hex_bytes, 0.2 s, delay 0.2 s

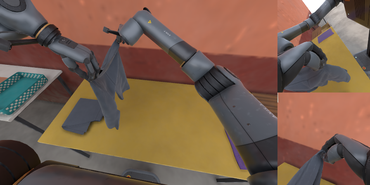R -115 248 611, -43 79 45, 13 -43 89, 0, tips 18 46 120, 25 59 124, 6 57 124, -13 53 121. L -184 245 285, 0 100 -1, -100 0 -1, 0, tips 17 -48 119, 24 -56 123, 6 -59 124, -13 -55 121. Base. Head 9 49. Camera 963, 0 75 66, 100 0 0

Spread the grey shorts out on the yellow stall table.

7687C186C7FE7E2801FFF80080080080080080080080080080080080082C7908BA7FF7F580FFFF800800800800800800800800800800800800800800800800800
